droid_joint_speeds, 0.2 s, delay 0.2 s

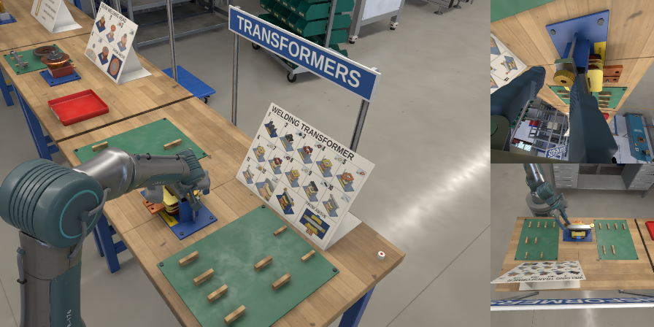R joints -28 11 114 41 31 -67, 491 342 139, 26 52 -81, -90 45 0, 46. Torso joints 35. Base. Camera 114 -413 929, 48 61 -63, 81 -59 4

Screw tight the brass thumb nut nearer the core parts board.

[-0.09, 0.35, -0.71, -0.86, 1.10, -0.88, 0.49, 0.000, 0.000, 0.000, 0.00]
